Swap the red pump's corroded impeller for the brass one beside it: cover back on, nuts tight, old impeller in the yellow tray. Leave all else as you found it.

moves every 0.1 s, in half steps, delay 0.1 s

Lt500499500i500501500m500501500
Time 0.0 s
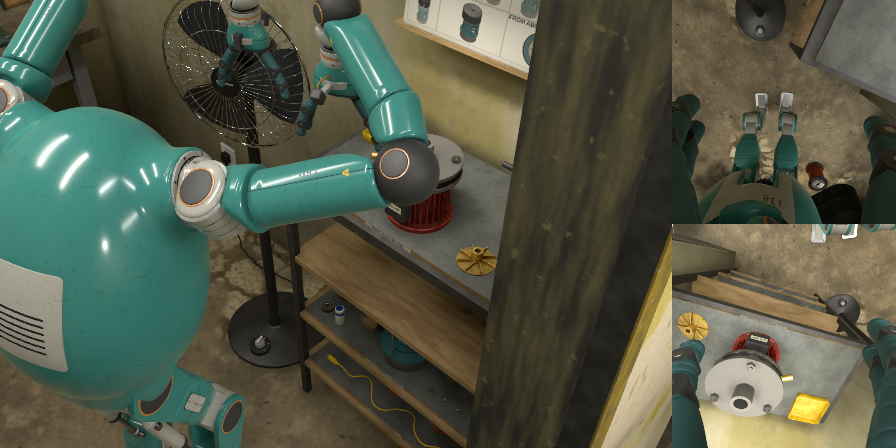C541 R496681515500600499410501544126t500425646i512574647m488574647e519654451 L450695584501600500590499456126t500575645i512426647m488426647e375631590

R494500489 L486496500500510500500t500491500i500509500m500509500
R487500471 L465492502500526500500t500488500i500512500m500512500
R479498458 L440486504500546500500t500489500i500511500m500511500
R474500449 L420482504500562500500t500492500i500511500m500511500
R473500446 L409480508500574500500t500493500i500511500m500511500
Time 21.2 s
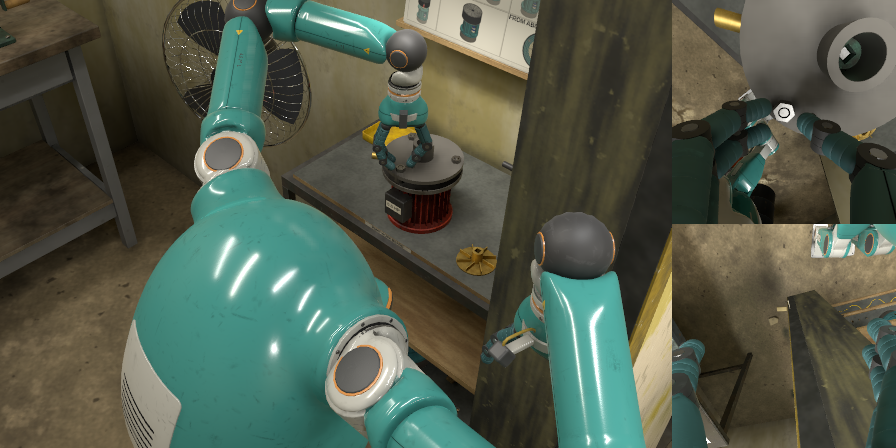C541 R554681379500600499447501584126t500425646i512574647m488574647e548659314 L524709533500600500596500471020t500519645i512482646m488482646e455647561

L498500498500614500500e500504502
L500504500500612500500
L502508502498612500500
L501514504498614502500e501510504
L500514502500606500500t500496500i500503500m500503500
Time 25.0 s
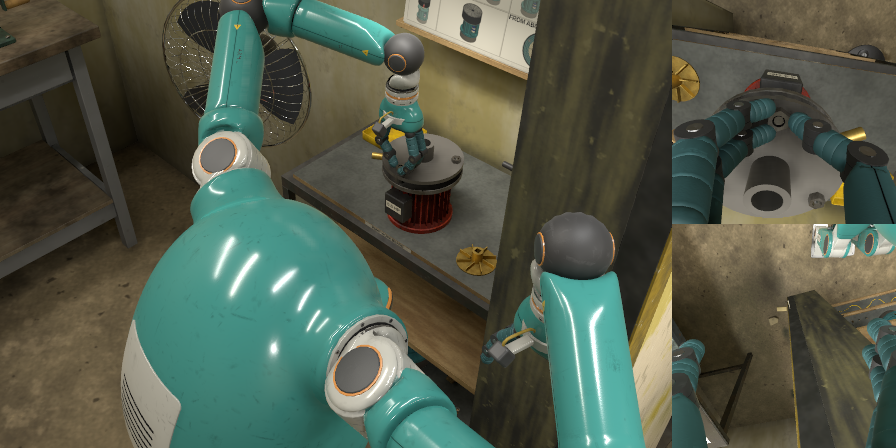C541 R554681379500600499447501584126t500425646i512574647m488574647e548658314 L524711535500600500421501561011t500513645i512484646m488485646e454642559

Li500496500
hold
L500498500500508500500t500503500i500501500m500501500
L502492502500546500500m500501500
L502486502500588500500m500500501
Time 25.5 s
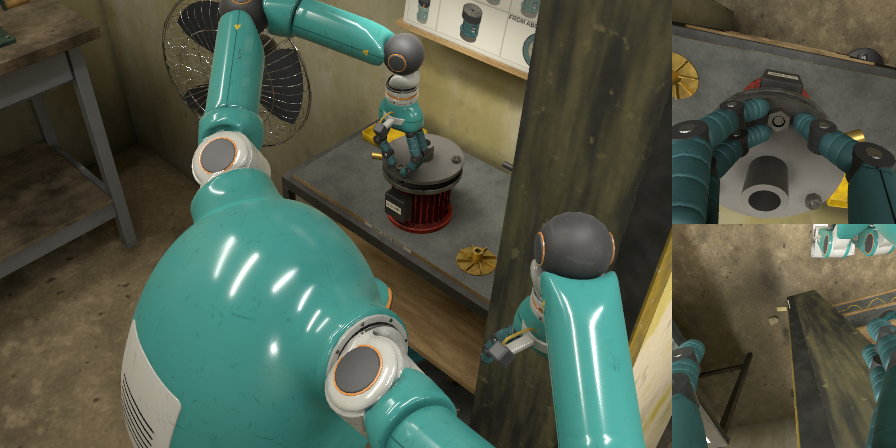C541 R554681379500600499447501584126t500425646i512574647m488574647e548658314 L524711535500600500425500566019t500518646i512481646m488482646e454643559

L500486498500610500500t500501500m500499500e500500500
L499490496500612500500
L501494496500612500500
L500500498498612502500i500499500
L502500498498614502500e506504501
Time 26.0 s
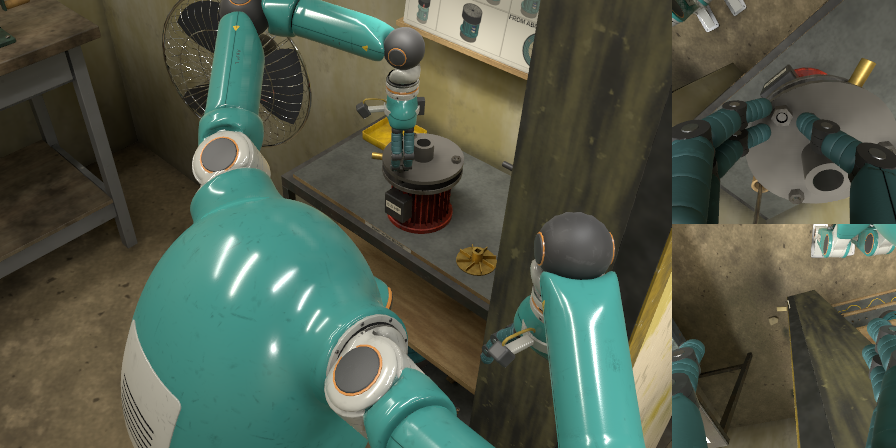C541 R554681379500600499447501584126t500425646i512574647m488574647e548658314 L524708534500600500517500599020t500519646i512482646m488482646e454644560

L504500499500612500500
L503500496500612498500
L501500496498614500500
L500500498498612500500e504504501
L502500498500612500500
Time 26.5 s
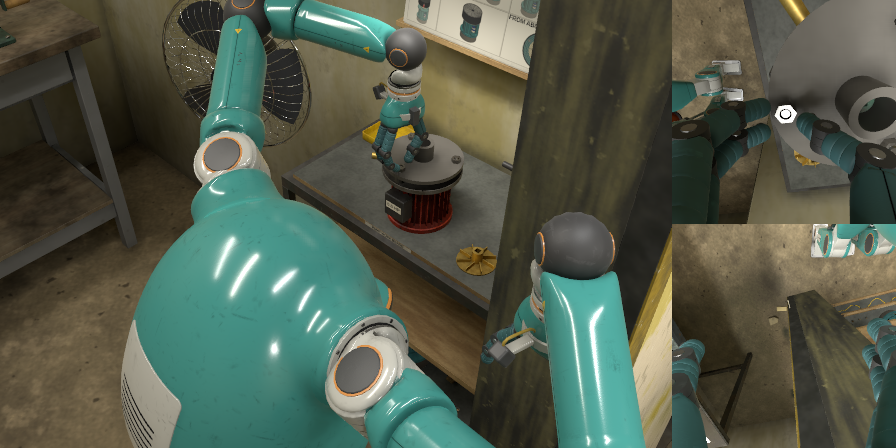C541 R554681379500600499447501585126t500425646i512574647m488574647e548659314 L524708534500600500594500533020t500519646i512481646m488482646e455646560

L501500496500612500500
L499502496498612500500
L498500498498612500500e500506502
L498500498500614500500
L496500497500612500500
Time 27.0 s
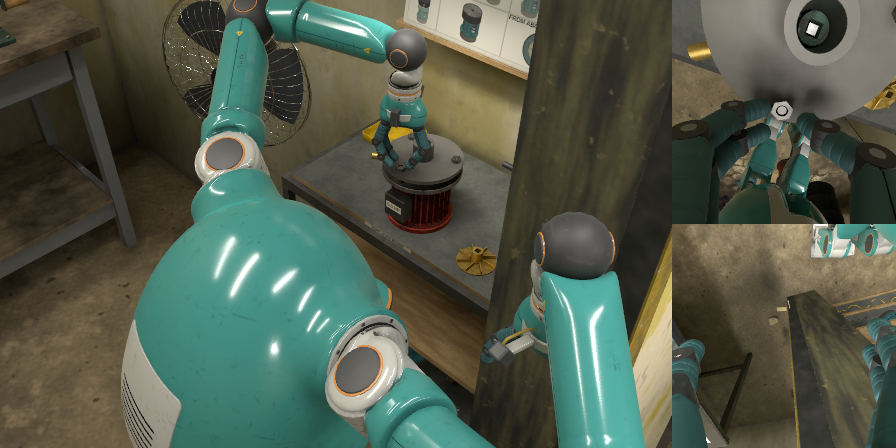C541 R554681379500600499447501584126t500425646i512574647m488574647e549659314 L524708533500600500575500434020t500519646i512481646m488482646e455648561

L496500499498612500500e496502501
L498500500498612500500
L498500500498612500500
L496502499498612500500
L498500502500614500500
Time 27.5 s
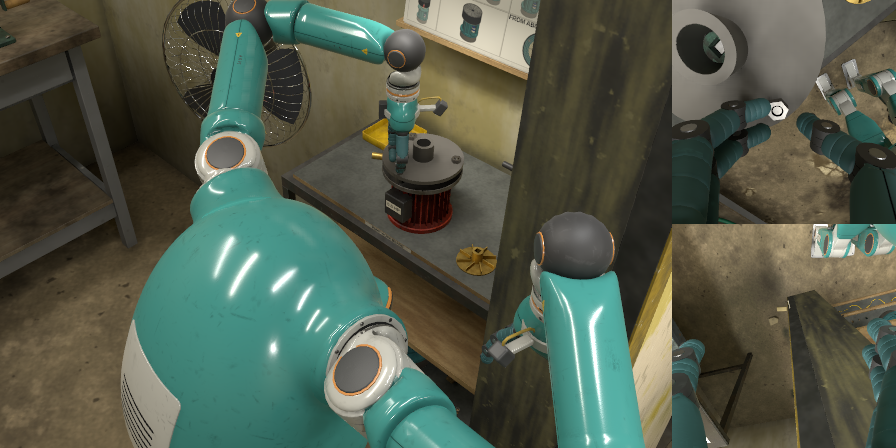C541 R554681379500600499447501584126t500425646i512574647m488574647e548658314 L523708533500600500480500402020t500519646i512481646m488482646e455650562

L499504506500614500500e500502500
L503508507498614500500
L503512507498612500500
L501514504500604500500t500496500i500503500m500503500
L500510502500566500500t500495500i500504500m500504500
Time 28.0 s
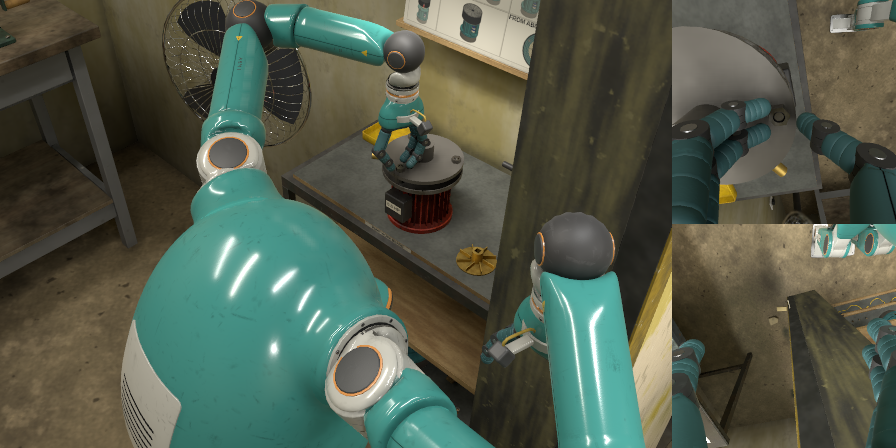C541 R554681379500600499447501585126t500425646i512574647m488574647e548659314 L523710534500600500405500469020t500519646i512481646m488482646e455653563

L500504500500524500500t500495500m500504500
L500500500t500495500i500504500m500504500
Lt500495500i500504500m500499500
Lt500499500i500501500m500499500
Lt500497498i500502499m500503499
Lt500494497i500504498m500507498
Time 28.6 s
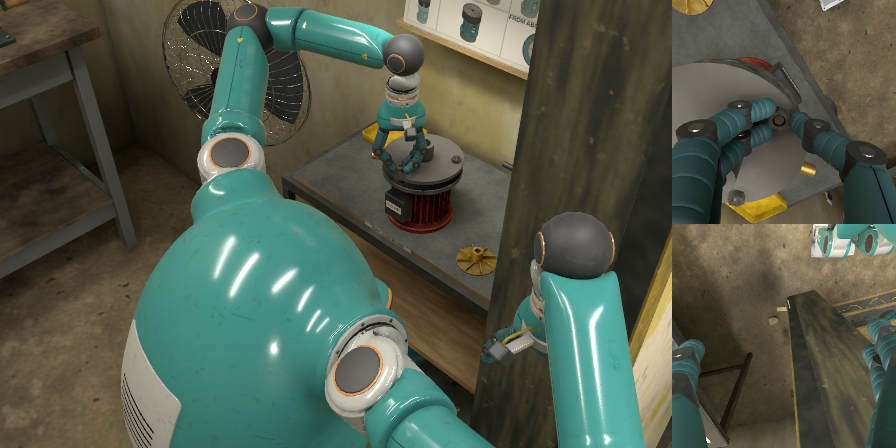C541 R554681379500600499447501584126t500425646i512574647m488574647e548659314 L523711534500600500401500488010t500513646i512485647m488484647e455654563

L500500500500492500500m500506498
L500500498500454500500
L500500498500412500500i500504499e501486494
L503500496502392500500m500503499
L503498496502386500500
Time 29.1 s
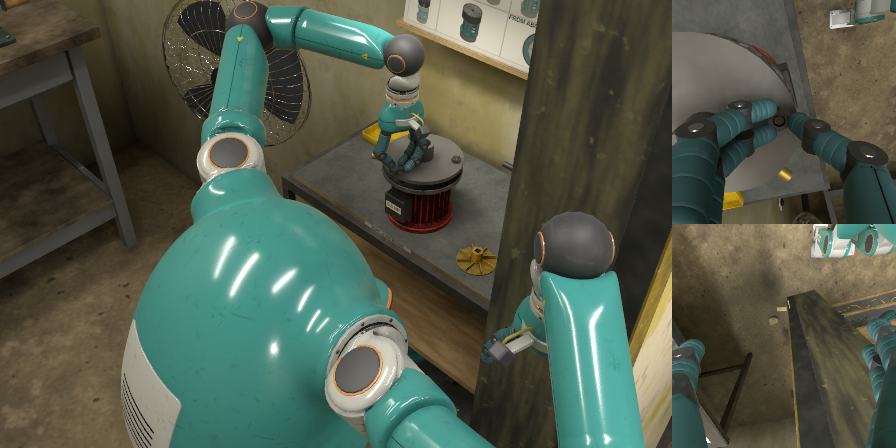C541 R554681379500600499447501584126t500425646i512574647m488574647e548659314 L524711534500600500421500438008t500512645i512486646m488487646e455652562

L502500498500386500500
L502500500500386500500t500494497i500505498m500504499
L504500501502388500500t500493497m500505499e503490496
L504500501502388500500m500504499
L502498500502388500500
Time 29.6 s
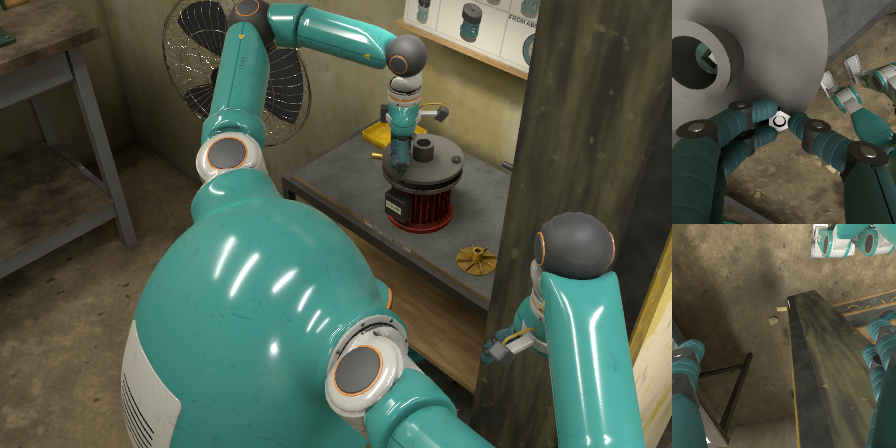C541 R554681379500600499447501584126t500425646i512574647m488574647e548659314 L524711533500600500516500401007t500512645i512487646m488487646e456650562

L502500502500388500500t500492497i500505498m500504498e499488496
L502500502500388500500t500494498i500504499m500503499
L501498504502388500500t500495498i500503499m500502499
L501500504502388500500
L501500504502386500500t500494497m500503499
